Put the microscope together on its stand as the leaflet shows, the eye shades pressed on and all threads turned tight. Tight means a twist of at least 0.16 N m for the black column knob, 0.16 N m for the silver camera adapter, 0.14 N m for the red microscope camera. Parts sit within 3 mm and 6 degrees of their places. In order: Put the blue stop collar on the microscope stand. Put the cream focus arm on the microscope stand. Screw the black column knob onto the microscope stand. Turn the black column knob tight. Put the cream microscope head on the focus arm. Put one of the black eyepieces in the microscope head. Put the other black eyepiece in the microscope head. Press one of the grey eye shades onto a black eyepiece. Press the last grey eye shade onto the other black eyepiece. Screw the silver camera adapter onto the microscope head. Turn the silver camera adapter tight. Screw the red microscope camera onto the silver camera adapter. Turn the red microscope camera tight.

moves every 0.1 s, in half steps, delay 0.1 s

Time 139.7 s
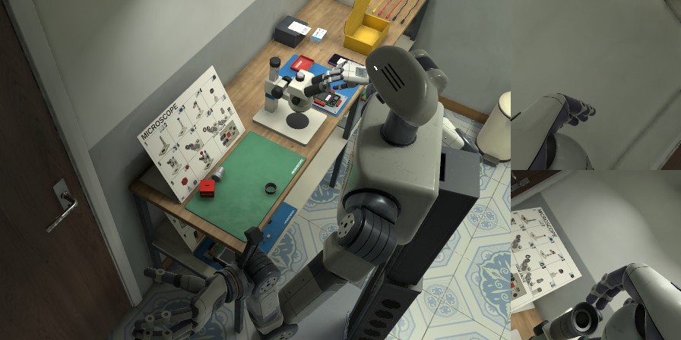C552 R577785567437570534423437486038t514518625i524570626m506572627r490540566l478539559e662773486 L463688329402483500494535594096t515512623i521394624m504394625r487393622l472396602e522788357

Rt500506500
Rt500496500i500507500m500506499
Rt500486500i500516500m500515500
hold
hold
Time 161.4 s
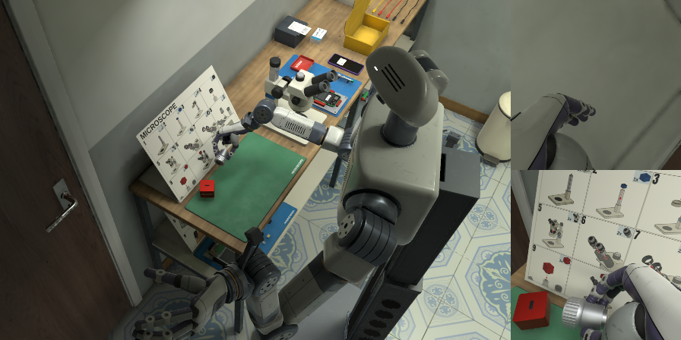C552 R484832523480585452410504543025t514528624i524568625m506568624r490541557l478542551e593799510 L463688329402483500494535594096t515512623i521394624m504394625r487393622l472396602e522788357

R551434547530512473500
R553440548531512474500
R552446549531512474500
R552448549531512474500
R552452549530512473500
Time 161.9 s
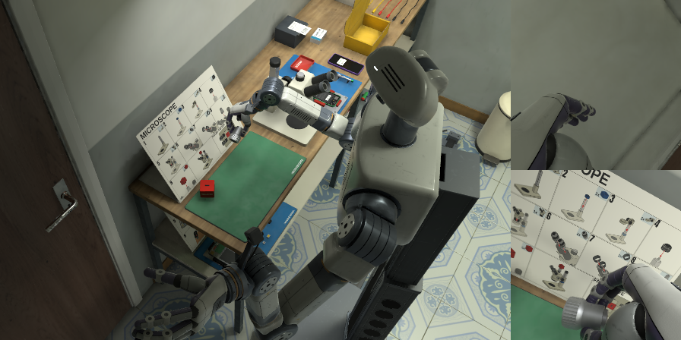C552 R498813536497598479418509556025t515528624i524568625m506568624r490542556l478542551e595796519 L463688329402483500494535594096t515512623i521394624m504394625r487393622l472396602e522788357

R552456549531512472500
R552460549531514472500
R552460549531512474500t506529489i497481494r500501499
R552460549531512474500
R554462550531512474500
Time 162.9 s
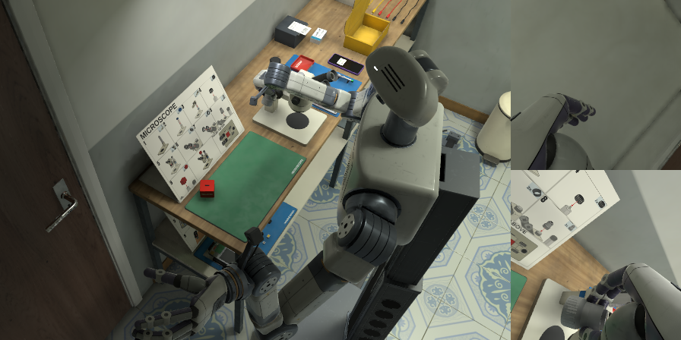C552 R525793562538589526436505576025t516528624i524568625m506567624r490543556l478542551e597784539 L463688329402483500494535594096t515512623i521394624m504394625r487393622l472396602e522788357

R561466555529514475500e497528461
R567462563531514474500e511516478
R570464567531512474500e519514483
R568470566528510477500e520516477
R565476564524510479500e522516474
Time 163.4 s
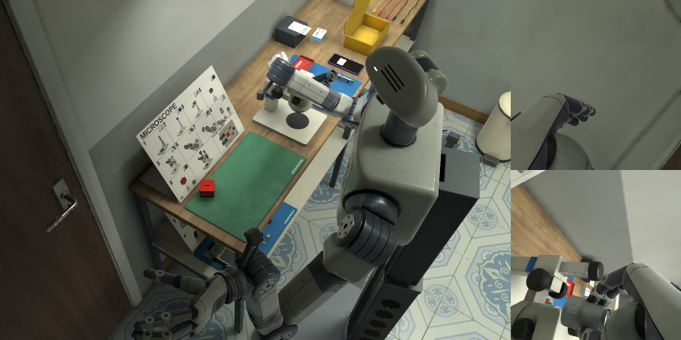C552 R540783577557571541444497583025t517528624i524568625m506567624r490543556l478542551e598788533 L462688328402483500494535594096t515512623i521394624m504394625r487393622l472396602e522788357

R552498549518508485500t503529489e522518467
R537520536513506489500e519522460
R519526518509502493500e512520468
Re506510482
R502504501
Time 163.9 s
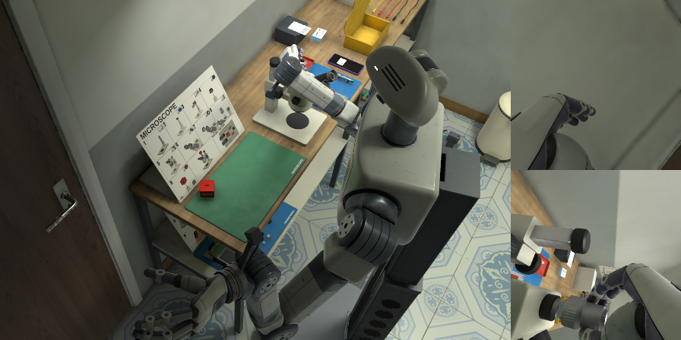C552 R552783588567558546449491586025t516528624i524568625m506567624r490543556l478542551e602792526 L463688329402483500494535594096t515512623i521394624m504394625r487393622l472396602e522788357

hold
hold
R500500500496500500500e490504497
R499500502493500500500e483506490
R498502503491500499500e478508487
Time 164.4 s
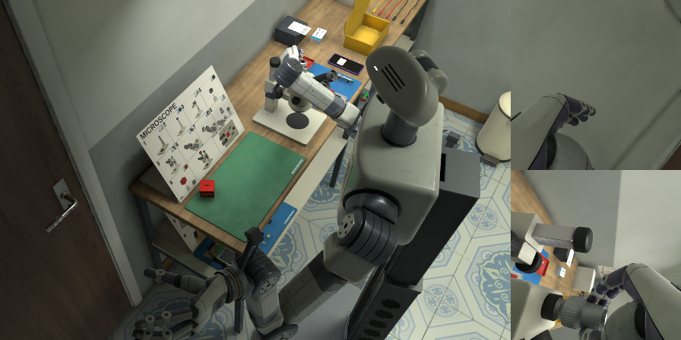C552 R552783588567558546449492585025t516528624i524568625m506567624r490543556l478542551e602793525 L463688329402483500494535594096t515512623i521394624m504394625r487393622l472396602e522788357

R501502503491500499500e479508485
R502506501494500499500t502529489m500490497
R500510500
R500514500
R500512500
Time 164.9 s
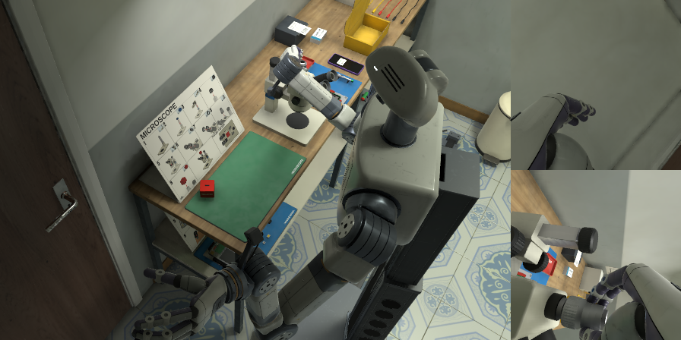C552 R552785589568560543449497586025t515528624i524568625m507568625r490543556l478542551e599795522 L462688329402483500494535594096t515512623i521394624m504394625r487393622l472396602e522788357

R500508500
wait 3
Rt502522493i498485496m499492497
Rt501508498i499495499m500497499
Rt500499500i500501500m500501500
R498498499t500497500i500503500m501503500
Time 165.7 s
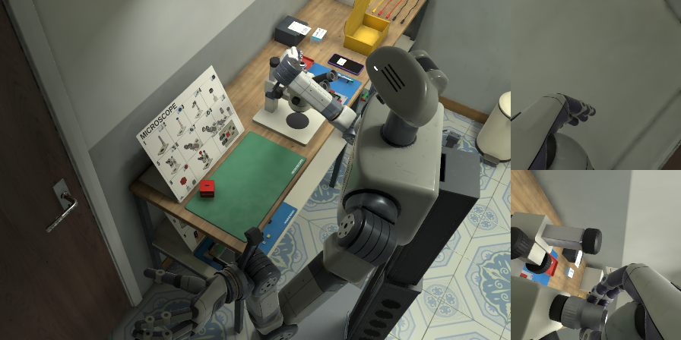C552 R552786589568560543449497586026t515527624i524568626m507568625r490543556l478542551e599795521 L463688329402483500494535594096t515512623i521394624m504394625r487393622l472396602e522788357

R485478491t500495500i500505500m500505500e471500502
R470454480t500483499i500515499m500516500r500498504l501498502e447498503
R463446476496492500500t500485500i500512500m499515500r500499503l500499503
R470456480491484499500t500490500i500507500m500508500r500498507l501498506
R484470488484474500500t500498500r500499504l500500504
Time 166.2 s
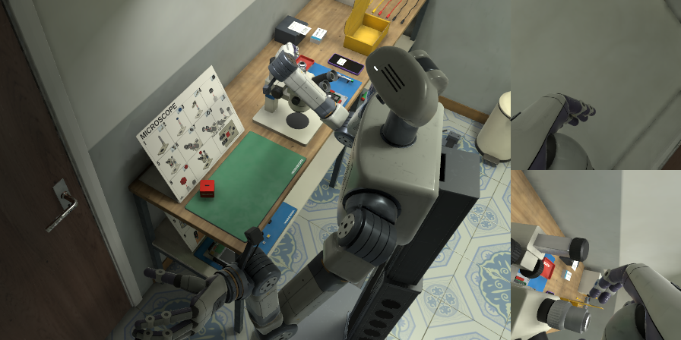C552 R547779585566561544446498584056t515512624i524583625m507584625r490541559l478540553e592795522 L462688329402483500494535594096t515512623i521394624m504394625r487393622l472396602e522788357

R494478494481470500500m500498500
R499484495479464499500r500500502l500500502
R498486496479464499500r500500502
R499486497479462499500r500500502
R501484498478464501500r500500502l500500501
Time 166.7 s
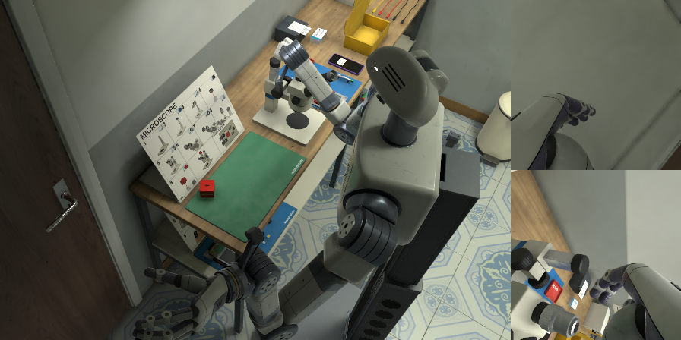C552 R545774584555567549427510568056t515511624i524582626m507582625r490540563l478540558e591793524 L463688329402483500494535594096t515512623i521394624m504394625r487393622l472396602e522788357

R504486500477462500500r500500502
R508488502477462500500
R510490506478464498500l501499501
R510490506479464499500
R512492507479464499500
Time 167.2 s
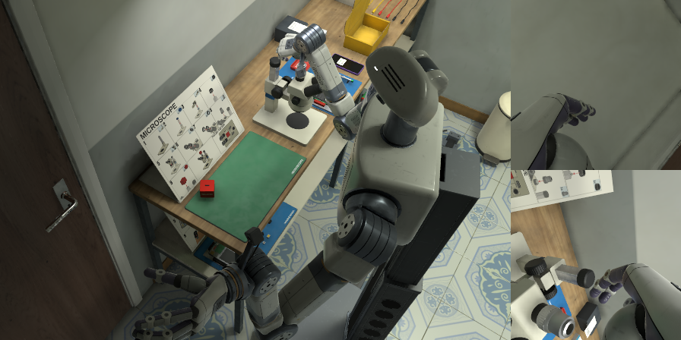C552 R546771584538577551409521536056t515511624i524582626m506582625r490540566l479539559e591791528 L463688329402483500494535594096t515512623i521394624m504394625r487393622l472396602e522788357

R512494507478462501500
R511496509477464500500e518478532
R511498509477464500500e534472541
R514498508478464498500e546468544
R514498508478462498500e547468542
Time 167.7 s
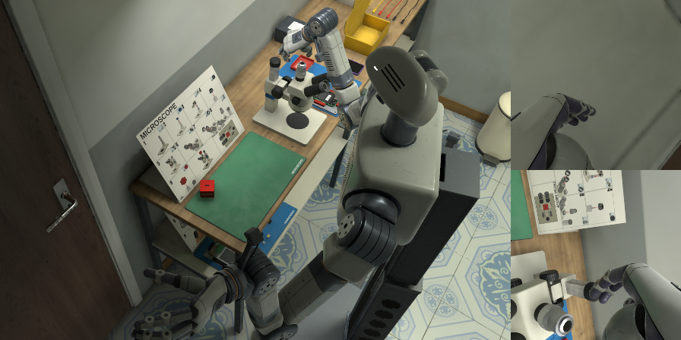C552 R548770586523586546403525502056t515511624i524582626m506582625r490540566l479539560e594787535 L462688329402483500494535594096t515512623i521394624m504394625r487393622l472396602e522788357

R511498509478462501500e545466538
R511500509478464501500e542466534
R511502509478464501500e545462534
R511504509478464498500e550456534
R511506509477462500500e551452535
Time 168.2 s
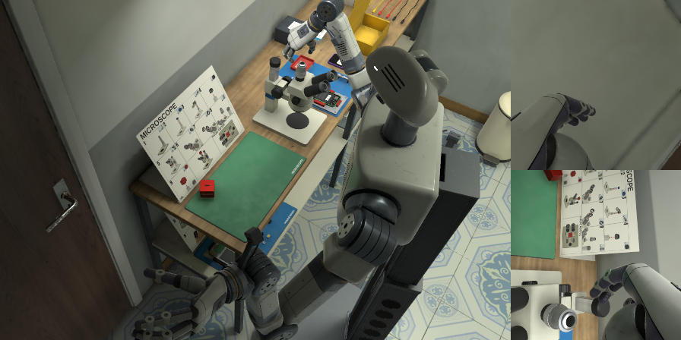C552 R550771588511593535408523468056t515511624i524582626m506582625r490540566l479539560e605778544 L462688329402483500494535594096t515512623i521394624m504394625r487393622l472396602e522788357

R509506508477462500500e550448534
R508508507478464501500e546446532
R506510506479464499500e540442531
R506512506479464499500e534440532
R505512508478464501500e527436532
